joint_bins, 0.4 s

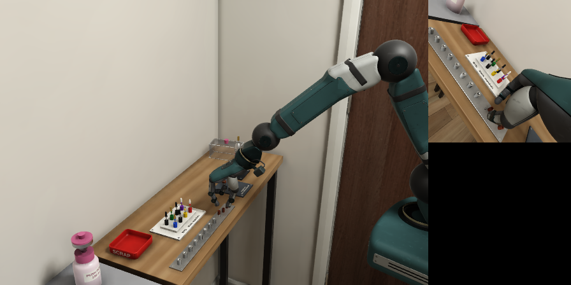R joints -31 19 113 11 0, 521 299 49, 0 0 -100, 85 52 0, 8, tips 15 30 124, 16 63 125, 7 44 74. Torso joints 475. Camera -141 1071 661, 62 -69 -39, -74 -67 0

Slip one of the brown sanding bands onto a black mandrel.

128 131 129 123 128 21 128 128 128 128 128 128 128 128 128 128
